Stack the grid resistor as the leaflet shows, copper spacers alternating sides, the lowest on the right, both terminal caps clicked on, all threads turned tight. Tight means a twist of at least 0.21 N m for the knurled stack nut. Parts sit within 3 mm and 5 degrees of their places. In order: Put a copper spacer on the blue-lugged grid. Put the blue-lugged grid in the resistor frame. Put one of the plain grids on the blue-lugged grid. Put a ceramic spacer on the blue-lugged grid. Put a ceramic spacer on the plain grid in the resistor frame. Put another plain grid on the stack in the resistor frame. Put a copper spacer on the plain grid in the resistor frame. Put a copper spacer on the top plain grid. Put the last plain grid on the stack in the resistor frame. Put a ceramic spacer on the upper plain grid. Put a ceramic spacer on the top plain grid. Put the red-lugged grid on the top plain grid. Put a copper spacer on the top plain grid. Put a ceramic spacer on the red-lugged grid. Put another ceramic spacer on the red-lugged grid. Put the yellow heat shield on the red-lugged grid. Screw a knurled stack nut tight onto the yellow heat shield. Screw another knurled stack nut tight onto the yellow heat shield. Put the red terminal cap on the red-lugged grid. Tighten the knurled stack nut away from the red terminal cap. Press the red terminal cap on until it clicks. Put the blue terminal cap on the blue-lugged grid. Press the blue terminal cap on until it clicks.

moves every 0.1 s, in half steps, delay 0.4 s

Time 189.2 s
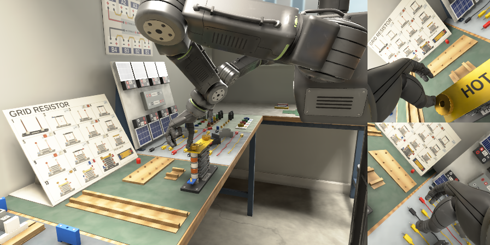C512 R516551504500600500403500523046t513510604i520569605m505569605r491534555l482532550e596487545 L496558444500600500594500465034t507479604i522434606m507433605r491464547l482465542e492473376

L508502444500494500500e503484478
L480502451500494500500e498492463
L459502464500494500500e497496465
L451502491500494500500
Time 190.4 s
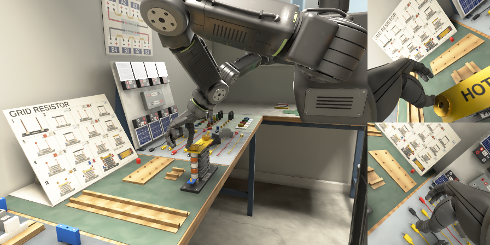C512 R516551504500600500403500523046t513510604i520569605m505569605r491534555l482532550e596487545 L496558444499600500596500474032t507478603i522434606m507433605r491464547l482465542e494468382

L502502445500494500500e501484476
L474502451500494500500e496492462
L455502470500494500500e495496466
L451502498498494500500
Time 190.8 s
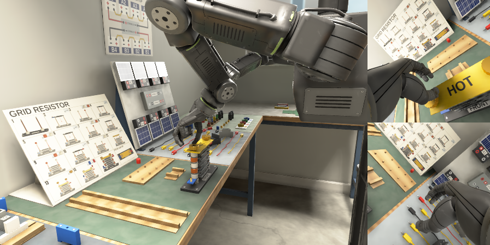C512 R516552505500600500403500523046t513510604i520569605m505569605r491534555l482532550e596487545 L503558445499600500597501476027t519473602i522434606m507433605r491464547l482465542e495467388

L458500522498494500500
L481500541500494500500
L506498546500494500500
L531498537502494500500
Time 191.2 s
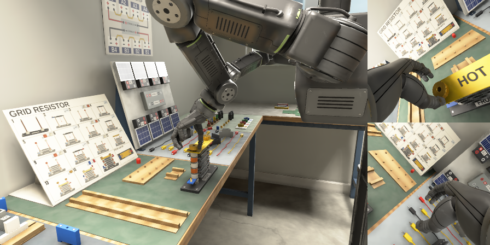C512 R516551504500600500403500523046t513510604i520569605m505569605r491534555l482532550e596487545 L500558438500600500598500480047t517493605i522434606m507433605r491464547l482465542e496465384

L544498522502494500500
L549498500502494500500e507498526
L546498485500494500500
L540498484
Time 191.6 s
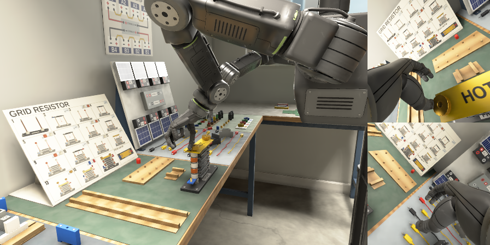C512 R516551504500600500403500523046t513510604i520569605m505569605r491534555l482532550e596487545 L497558443500600499598500483038t498484602i522434606m507433605r491464547l482465542e496466386

L533500491
hold
hold
hold
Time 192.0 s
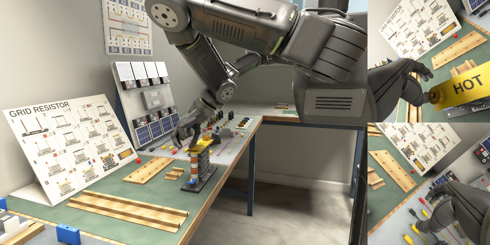C512 R515551504500600500403500523046t513510604i520569605m505569605r491534555l482532550e596487545 L502558442500600500599500485022t498467599i522434606m507433605r491464547l482465542e496465389

hold
L502512500
hold
Ri499501500m500499500
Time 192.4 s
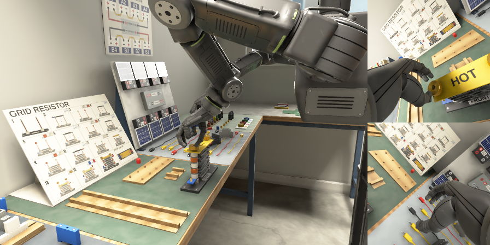C512 R516551504500600500403500523046t513510604i520569605m505569605r491534555l482532550e596487545 L505557441500600500599500485024t502470600i522434606m507433605r491464547l482465542e497465390

Rt500495501i498506501m499492498
Rt500488501i496513501m499475483
Rt500483499i495517499m500471467
Rt500485498i495513498m501480464
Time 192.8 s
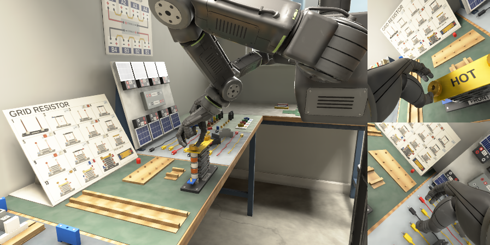C512 R516551504500600500403500523046t513510604i520569605m505569605r491534555l482532550e596487545 L505557441500600499599500486027t504473601i522434606m507433605r491464547l482465542e497465390

Rm501493476
Ri498502499m500499491
Rm500499496
hold
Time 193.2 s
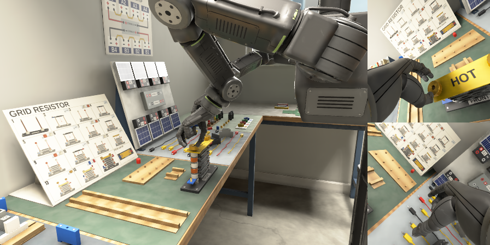C512 R516551504500600500403500523054t513496605i515585605m504540580r491534555l482532550e596487545 L505557441500600499599500486027t505473601i522434606m507433605r491464547l482465542e497465389

hold
hold
hold
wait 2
R482506496500502500500t500508501i500496501 Lt509518504i498498500m498500501r500502506l500502505
